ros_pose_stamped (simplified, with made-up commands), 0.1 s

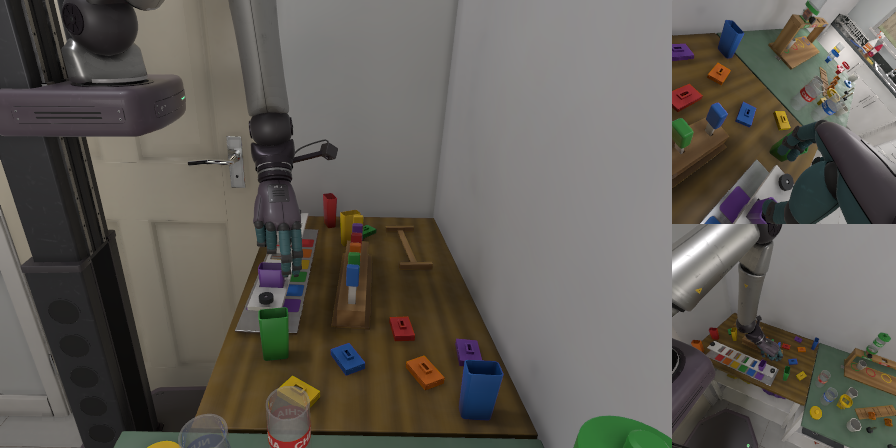R 386 -189 123, -2 -1 -100, 16 -99 1, 56, tips 15 11 124, 24 82 125, 6 83 125, -10 41 62, -22 40 55. Camera 438 -843 493, 4 91 -42, 100 -4 1
pose: {position: {x: 0.3862, y: -0.1893, z: 0.1235}, orientation: {x: 0.997, y: 0.082, z: -0.009, w: 0.003}}
gripper: {position: 0.0559}
thumb: {thumb_x: 0.0148, thumb_y: 0.0114, thumb_z: 0.1241}
index: {index_x: 0.0235, index_y: 0.0820, index_z: 0.1254}
middle: {middle_x: 0.0060, middle_y: 0.0826, middle_z: 0.1251}
ring: {ring_x: -0.0101, ring_y: 0.0406, ring_z: 0.0619}
little: {little_x: -0.0220, little_y: 0.0397, little_z: 0.0552}

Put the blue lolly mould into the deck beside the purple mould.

pose: {position: {x: 0.4273, y: -0.2232, z: 0.1278}, orientation: {x: 0.965, y: 0.261, z: -0.002, w: 0.003}}
gripper: {position: 0.0577}
thumb: {thumb_x: 0.0149, thumb_y: 0.0111, thumb_z: 0.1240}
index: {index_x: 0.0235, index_y: 0.0830, index_z: 0.1254}
middle: {middle_x: 0.0060, middle_y: 0.0835, middle_z: 0.1251}
ring: {ring_x: -0.0101, ring_y: 0.0411, ring_z: 0.0647}
little: {little_x: -0.0209, little_y: 0.0396, little_z: 0.0571}
